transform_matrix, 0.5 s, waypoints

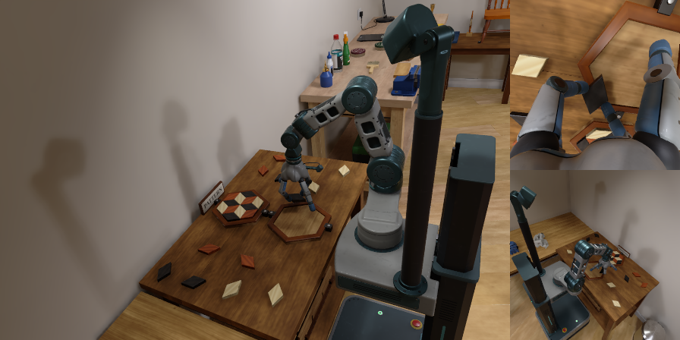R 410 -129 66, 4 3 -100, 56 83 5, 39, tips 0 -28 158, 114 0 147, 0 30 158, -114 0 147. Base. Camera -120 911 968, 47 -70 -54, -87 -47 -16
matrix: -0.826 0.563 0.035 0.410 0.564 0.825 0.034 -0.129 -0.010 0.048 -0.999 0.066; gripper: 0.039; thumb: 0.000 -0.028 0.158; index: 0.114 0.000 0.147; middle: 0.000 0.030 0.158; ring: -0.114 0.000 0.147
base: 0.000 0.000 0.000

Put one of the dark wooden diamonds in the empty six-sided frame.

matrix: -0.856 0.515 0.043 0.376 0.517 0.854 0.056 -0.010 -0.008 0.070 -0.998 0.053; gripper: 0.024; thumb: 0.000 -0.024 0.156; index: 0.113 0.000 0.147; middle: 0.000 0.023 0.156; ring: -0.113 0.000 0.147
